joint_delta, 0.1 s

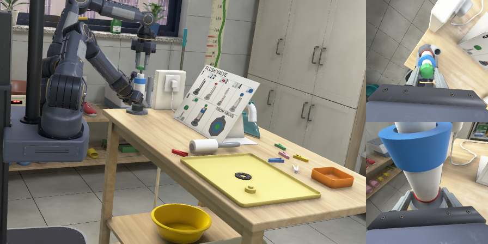R joints -78 81 -39 81 -23 -14 55, 474 337 44, 60 58 -55, 70 -72 0, 79. L joints 26 20 27 81 -30 82 -135, 474 338 223, 0 0 -100, 65 -76 0, 36. Torso joints 437. Base. Camera -144 -1798 566, 36 90 -26, 93 -34 12

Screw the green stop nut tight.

R501501501499499501499489 L528506539500486506301510 B500500500
